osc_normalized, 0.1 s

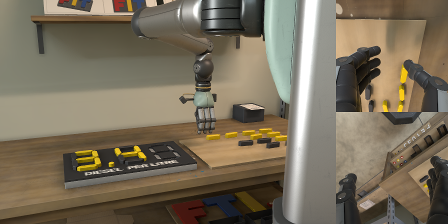R 397 -144 277, 0 0 -100, 0 100 0, 126, tips 0 -75 145, 23 74 147, 0 74 147, -23 74 147. L 527 371 75, -1 0 -100, 85 52 -1, 41, tips 0 30 145, 23 -28 147, 0 -28 147, -23 -28 147. Base. Camera -683 144 425, 93 28 -23, 29 -96 -1

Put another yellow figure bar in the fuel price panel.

[0.000, -0.003, 0.000, 0.000, 0.000, 0.000, -1.00, 0.000, 0.000, 0.000, 0.000, 0.000, 0.000, 0.000, 0.000, 0.000, 0.000, 0.000, 0.000, 0.117, -0.058, -0.029, 0.006, -0.006, -0.006, 0.36, 0.000, 0.000, 0.000, 0.000, 0.000, 0.000, 0.000, 0.000, 0.000, 0.000, 0.000, 0.000, 0.000, 0.000, 0.000]
